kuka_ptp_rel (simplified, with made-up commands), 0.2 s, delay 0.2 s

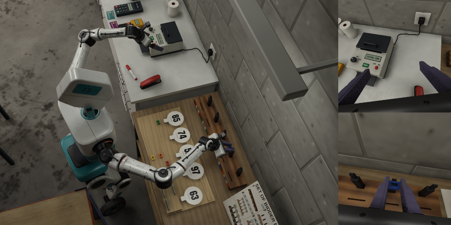R joints 110 57 -118 77 74 -45 -137, 692 -472 183, 69 -16 -71, -23 -97 0, 27. L joints 113 47 -82 88 76 -90 -132, 618 292 361, 61 9 -79, 14 -99 0, 128. Torso joints 343. Base. Camera -86 -936 2058, 27 39 -88, 86 -51 4

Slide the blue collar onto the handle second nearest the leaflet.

R: PTP_REL {A1 -1.58, A2 -0.99, A3 0.38, A4 -2.15, A5 0.39, A6 1.60, A7 -0.64}
R: GRIP(0.0)
L: PTP_REL {A1 -0.02, A2 -0.02, A3 -0.01, A4 -0.06, A5 0.00, A6 0.03, A7 -0.03}
